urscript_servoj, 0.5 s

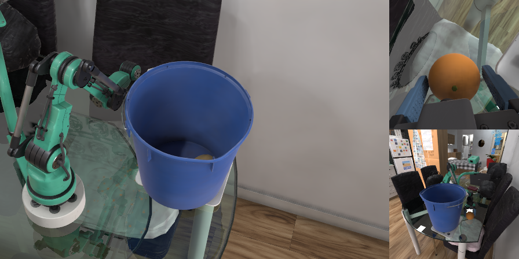R joints -29 30 149 -11 77 33, 317 134 35, 29 -6 -96, -7 -100 4, 76. Camera -155 -771 1275, 35 51 -79, 88 -48 8
servoj([-0.4994, 0.5214, 2.6036, -0.1947, 1.3446, 0.5816])
rq_move(0)

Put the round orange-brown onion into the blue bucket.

servoj([-0.5057, 0.4893, 2.5758, -0.1966, 1.3465, 0.5879])
rq_move(70)
